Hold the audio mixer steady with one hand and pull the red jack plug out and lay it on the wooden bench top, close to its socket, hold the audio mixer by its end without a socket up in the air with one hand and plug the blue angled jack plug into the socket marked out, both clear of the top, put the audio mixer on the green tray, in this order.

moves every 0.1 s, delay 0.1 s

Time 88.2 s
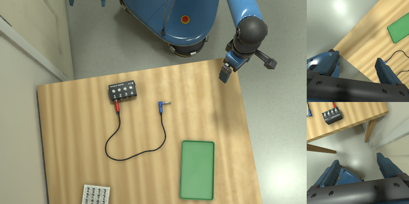C580 R448792386496590456400497503094e474758487 L566788327500598480427486433094e560758413

hold
B501500501
B504499504
L500500500 B507498509
B511498513
B515498517
B518497520
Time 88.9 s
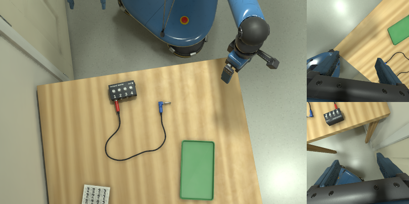C580 R448792382497590456400497500094e470758481 L568788326500598480429486431094e558758411

B521496524
B524496528
B527495532
B529495534
B532495537
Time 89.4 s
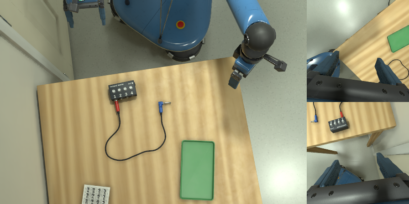C580 R449792363502590456401497488094e459758466 L574788322503598481438486422094e555758406

B534495539
R500500499 B536494541
B537494543
B538494545
B539494546
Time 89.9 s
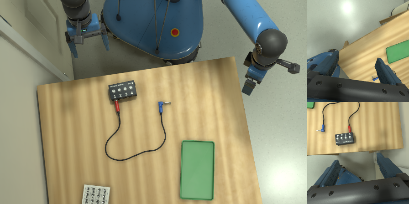C580 R453792340509590456404497474094e447758441 L583788318505598481450486414094e551758397

B539494545
B539494545
B539494545
B539494545
B538494544
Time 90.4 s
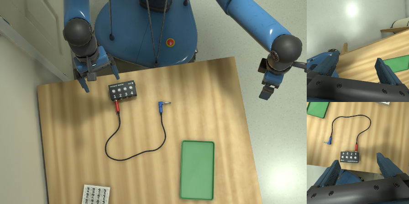C580 R464792311517590459410497456094e439758412 L596788315509598483468486406094e549758388

B536494542
B534494540
B532495538
B530495536
B528495532
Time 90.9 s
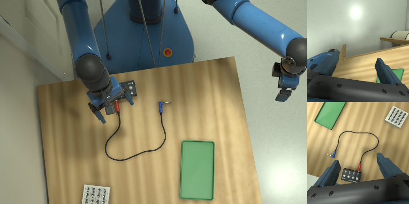C580 R475792292523590462418497443094e436758386 L605788314511598484481486403094e549758379

B525496529
B522497526
B519497522
B516497518
B512497515
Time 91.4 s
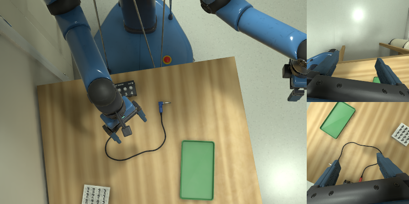C580 R485793278527590465424497435094e437758370 L612788314513598486492487401094e549758374

B508498510
B505499506
hold
hold
R498501502501499500484 L494500494499497500460
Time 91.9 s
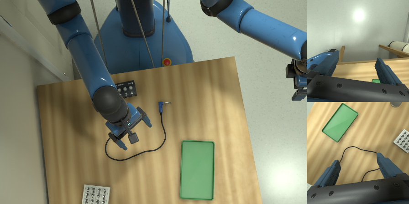C580 R487792276528590465426497433094e437758366 L614788315513598486494486401094e549758373

R495503503501498500500 L487501486498494501460
R493505504502496501500 L479503478497490502460
R491506505503495501500 L471504471496486502500
R488508507503494500500 L464504468495485503460
R486509510504493500500 L460504468494484504460
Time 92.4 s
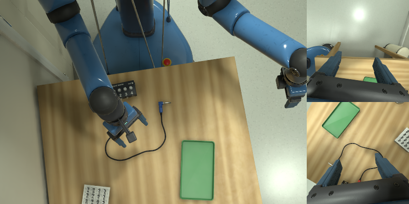C580 R484795278529591470430499428078e435758368 L602790304514598483513481403067e546758372

R485509513505492500500 L458504470493483505464
R484510514505490499500 L457504472494483505500
R484510515505489498500 L456503475494484506500
R484510516505489497500 L454503477494484507500
R484508518504488496500 L452504480494483507500
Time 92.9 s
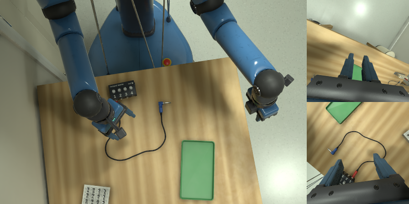C580 R475801287536592486447509416078e432759371 L575792288510596476548474416024e541759373

R484507519504487495500 L451504483495483507500
R485506519503487494500 L450504486495484508500
R486505519502487493500 L449504488495484509500
R488503520502488493500 L449503491495484509500
R489501519501488492500 L449503494496484509500
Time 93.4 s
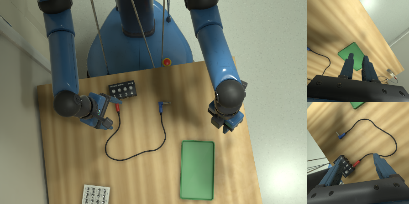C580 R467804298549587501471518406078e429759376 L547794280505595470575476439024e537759375

R490500518500488491500 L448504497496484510500
R490499518499489490500 L447504500497484511500
R491498518498490490500 L448503503497484512500
R493497517498490490500 L448503506498485512500
R494496517497490490500 L449503509499485512500
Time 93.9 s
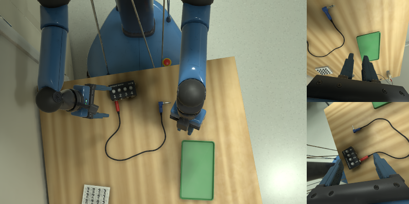C580 R462803308563577511495518402078e428759381 L518796282496594465594491466024e535759378

R494495516496491489500 L449503512499484512500
R495495514496492489500 L450503514500485512500
R495494513496493490500 L451502517501485513500
R496494511495494491500 L452503520501485513500
R497495510495495492500 L453503523502485513500
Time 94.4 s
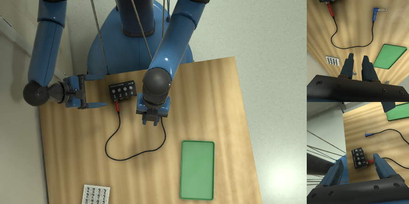C580 R459801315574565514511509401078e429759386 L493798290487592463599511493024e535759382

R498496508496496493500 L458502524503486513500
R498496506497497495500 L464502523503488511500
R499497504498498496500 L473501518503492508500
R499498503499498497500 L483501512502495506500
L492501506501497504500
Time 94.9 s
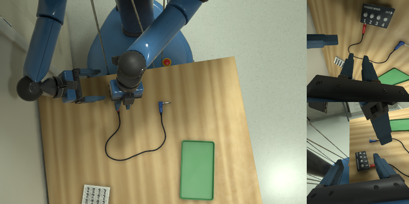C580 R458799319580558515518500402078e429759387 L473799301478591464594529516024e536759384

hold
hold
hold
hold
R500500500499500500500
R500504500e500504501 L500504500e499504499
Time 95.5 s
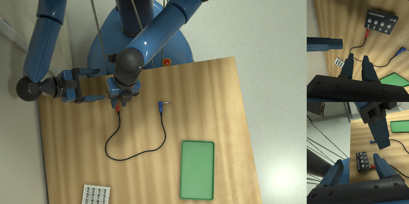C580 R458799319580557515519500402078e429759387 L472799302477590464593531518024e536759384

R500511500e500512501 L500511500e499512499
R500518500e500519500 L500518500e500519499
R500523500e500521500 L500523500e500521500
R500526500e500520500 L500526500e500520500
R500523500e500520500 L500523500e500520500
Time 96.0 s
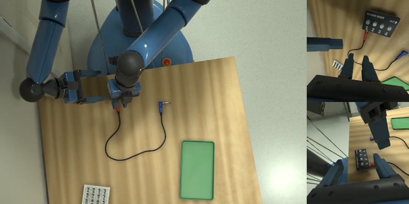C580 R458808319580557515519500402078e429769387 L472809302477590464593531518024e536769384

R500520500e500520500 L500520500e500520500
R500519500e500520500 L500519500e500520500
R500519500e500520500 L500519500e500520500
R500518500e500520500 L500518500e500520500
R500515500e500520501 L500515500e499520499
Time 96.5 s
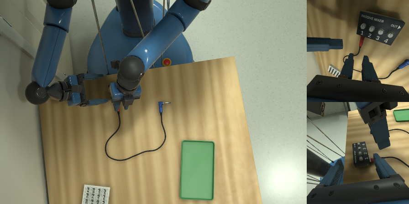C580 R458821319580557515519500402078e429780387 L472821302477590464593531518024e536780384

R500508501e500514501 L500508500e499515499
hold
hold
hold
hold
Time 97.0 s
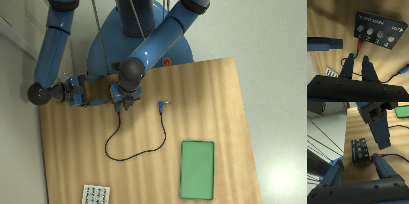C580 R458823319580557515519500402078e430784388 L472823302477590464593531518024e536784384

R501502499
R502508498
R503514497 L500501500
R506518497501500500500 L499504500
R510519498 L498507500
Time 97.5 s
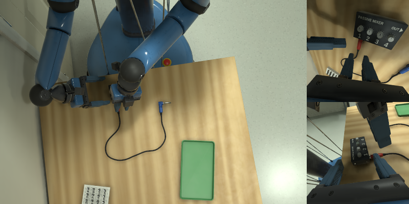C580 R460828318581557516519500402078e429784386 L472824302477590464593531518024e536784384

R511515500 L496511500
R509509501500500500460 L495514500
R505504501499500500460 L495515499
R502501501499500500460 L496514498
L497511497
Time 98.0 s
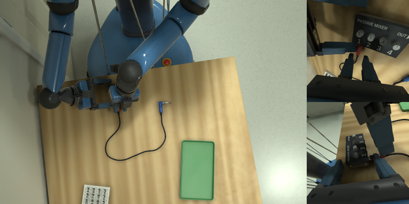C580 R464833318580557515519500402078e429784386 L470831302477590464593531518024e535784383

R500499500500500500460 L498508497
R500499500500500500460 L499506498
R500500500500500500490 L499505498500499500500
R500500500500500500490
R500500500500500500490
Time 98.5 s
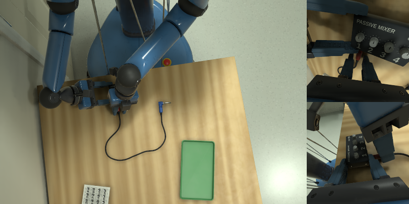C580 R464833318580557515519500402054e429784386 L469835300477590464593531518024e534784382

R500500500500500500490 L500500500500500500476
hold
hold
hold
hold
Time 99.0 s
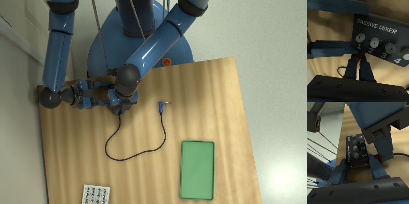C580 R464833318580557515519500402055e429784386 L469835300477590464593531518011e534784382

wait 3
R499500502501499500500 L501500496499500499500
R499500504 L502499491
R499500505502499500500 L503499486
R499500505 L504499484
R500500503501499500500 L504499484
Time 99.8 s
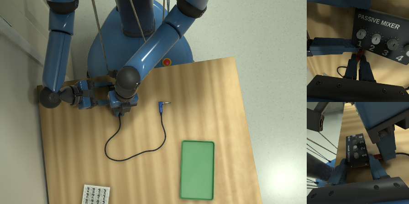C580 R464833318580557516519501402055e429784386 L469835296478591464594530518011e533784380

R500500500 L503500486500500500500
R501500499500500500500 L503500489501501498500
L504501489501501495500
L505503491502500490500
R500500499 L505504495503500486500
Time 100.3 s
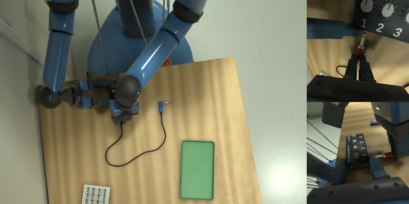C580 R464833318580558516519500402055e429784386 L471836290483592465595525518011e528783374

L504502497503500485500
L504502498503499487500
L503501498502499491500
L502501498502500494500
hold
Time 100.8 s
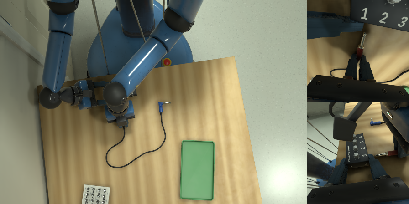C580 R464833318580557516519500402055e429784386 L473837289505595470598500519011e522781367

L500500500500500499500
hold
hold
L500500500500500500518
hold
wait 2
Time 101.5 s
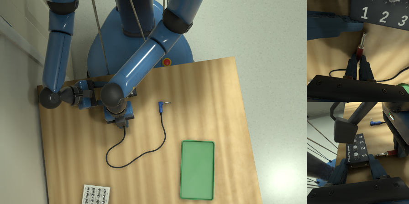C580 R464833318580558516519500402055e429784386 L473837289506595470598500519011e522781367

hold
hold
L500498500
L503491501
L508484503501501500500
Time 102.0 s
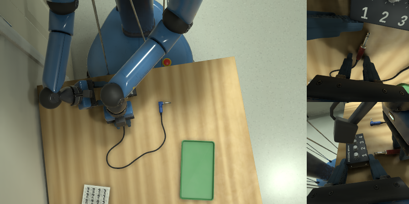C580 R464833318580557516519500402055e429784386 L474835289506595470598500519029e522781367

L520481507504501500500
L533481512508502499500
L543487516512504499500
L548494517514505501500
L546499516513506502500
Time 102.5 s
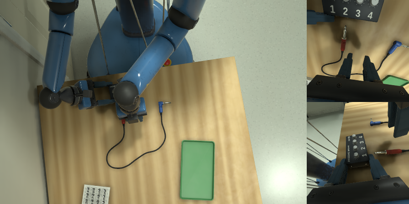C580 R464833318580558516519500402055e429784386 L493827295505599486599497513029e529783372

L541503515512506503500
L530506511509505503500
L519506507506504502500
L509504503
hold
